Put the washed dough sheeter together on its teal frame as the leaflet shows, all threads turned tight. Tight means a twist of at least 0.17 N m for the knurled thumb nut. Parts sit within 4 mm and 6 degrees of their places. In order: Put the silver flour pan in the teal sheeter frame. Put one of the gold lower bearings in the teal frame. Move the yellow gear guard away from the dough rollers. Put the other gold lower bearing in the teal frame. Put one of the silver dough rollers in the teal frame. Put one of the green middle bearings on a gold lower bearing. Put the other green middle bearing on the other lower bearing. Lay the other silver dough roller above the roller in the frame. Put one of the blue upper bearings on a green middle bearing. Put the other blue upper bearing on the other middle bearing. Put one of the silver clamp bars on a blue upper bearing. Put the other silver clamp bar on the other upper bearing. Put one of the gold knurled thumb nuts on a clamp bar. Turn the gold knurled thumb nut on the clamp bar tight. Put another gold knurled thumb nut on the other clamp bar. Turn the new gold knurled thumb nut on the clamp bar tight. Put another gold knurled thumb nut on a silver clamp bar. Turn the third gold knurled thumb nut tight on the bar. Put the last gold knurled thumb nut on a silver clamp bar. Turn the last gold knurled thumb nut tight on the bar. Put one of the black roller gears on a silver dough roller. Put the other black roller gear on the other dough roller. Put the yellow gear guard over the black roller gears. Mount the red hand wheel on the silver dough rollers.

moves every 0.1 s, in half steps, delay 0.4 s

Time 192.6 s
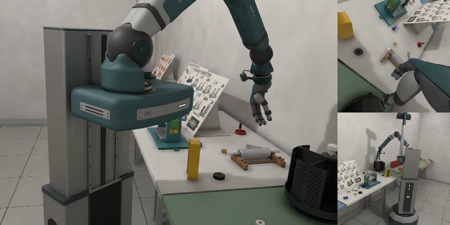C516 R586579530535583456490550586055t515512624i521581625m504582625e524458490

B501499517
R500500498
R502500496
hold
hold
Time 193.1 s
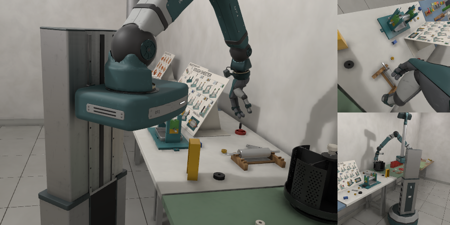C516 R575579547541583461477550584055t515512624i521581625m504582625e519458498

hold
R509516509 B500500500
R520532521
R530550532
R536562539
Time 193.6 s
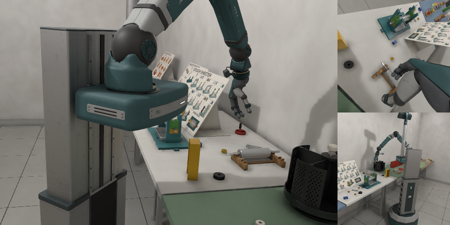C516 R575579546541583461478550584055t515512624i521581625m504582625e520458498

R539568541
R541570545500498498500
R543574547
R543574547
R539568543
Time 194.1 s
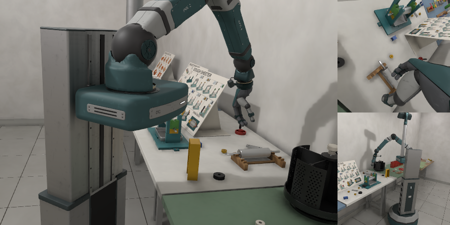C516 R584593555540583461477550584055t515512624i521581625m504582625e528473506

R534560538502498498500
R527546529
R520534521
R511518511
hold
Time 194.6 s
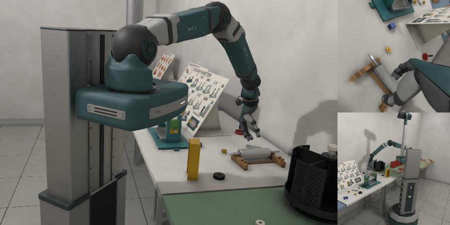C516 R595612567541583461477550583055t515512624i521581625m504582625e535499514

hold
hold
hold
R500518502
R498536502
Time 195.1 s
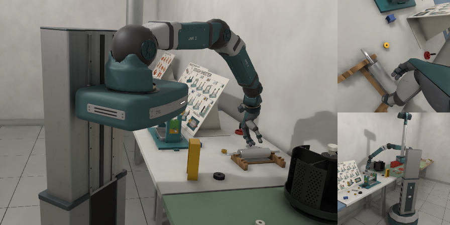C516 R597616570541583462477550583055t515512624i521581625m504582625e536507515

R498544502
R500540500t500501500
R500532498t501508500i500495500m500498500
R500524500t500503500i500497500m500497500
R500516500t501510500i500494500
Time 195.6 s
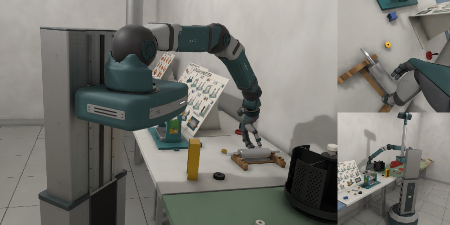C516 R597623570541583462477550583055t515512624i521581625m504582625e536513515

R500510500t500499500i500500501
Ri500501500
hold
Rt500504500i500494499m500495500
Rt500504500i500495500
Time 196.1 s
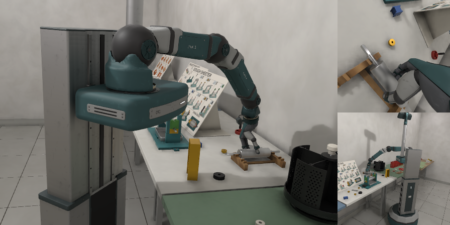C516 R597629570541583462477550583043t516519624i521576625m504579625e536519515

Rt500504500i500495500m500496500
Rt500503500i500496500m500496500
Rt500503500i500496500m500496500
Rt500498500i500501500m500496500
Rt500505499i500497499m500499499
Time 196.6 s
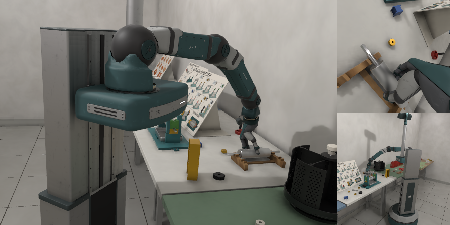C516 R597629570541583462477550583039t515520624i521573625m505574625e536519515

Rt501516497i500490498m500496499
Rt502526493i499483495m500492497
Rt502527492i499482495m500491497
Rt502527492i499481495m500489497
Rm500490497
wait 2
R498476500
R496454500
R485432506504504498500
R466420512508510497500
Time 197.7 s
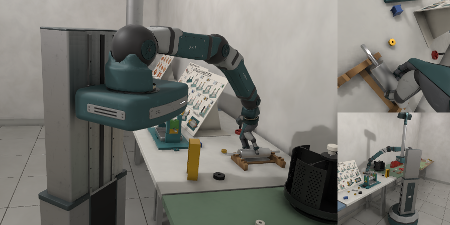C516 R597629570541583462477550583033t515522624i521570625m504571625e536519515

R445422520515514496500
R429432524521518496500
R423436523523520497500
R421434521522518499500
R419434518524518501500
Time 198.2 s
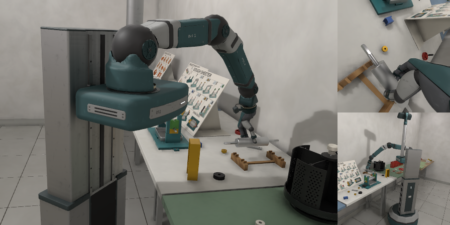C516 R590613573541584465483545588033t515523624i521570625m504571625e532498516

R419434516524518503500
R422434515524518503500
R424434513526516505500
R426436509524514505500
R435440506521512507500
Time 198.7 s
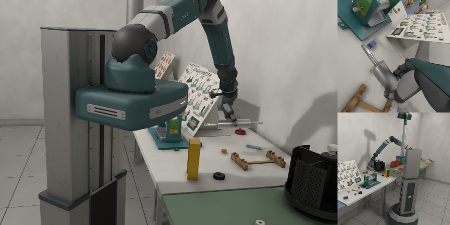C516 R569596579537591478500524597033t515523624i521570625m504571625e519475514

R447452504517510506500
R464466502511506505500
R482480502506504503500
R494492501
hold
